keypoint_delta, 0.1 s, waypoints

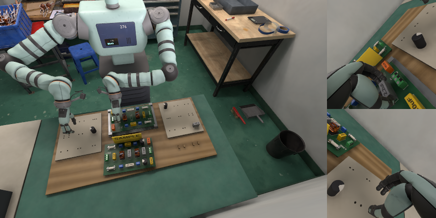R -414 658 366, 0 100 0, -2 0 -100, 33, tips 12 17 104, 21 62 106, 5 62 106. L -218 697 454, -1 100 0, -25 0 97, 34, tips 12 -16 104, 20 -62 105, 6 -63 105. Base. Camera 757, 4 80 60, 100 -5 0

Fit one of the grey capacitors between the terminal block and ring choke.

R500500500500500504501500495t500501500i500499500m500499500 L503478498497500511501502496t500504500i500497500m500496500 B500501500
